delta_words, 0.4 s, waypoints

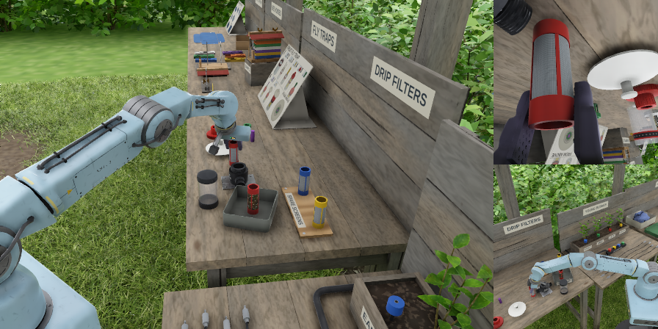R -55 584 1167, 10 91 41, -98 1 21, 32. Camera 669, 0 49 87, 100 -1 0

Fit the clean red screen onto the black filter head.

R right 2 up 54 near 23 ccw 10 close 32
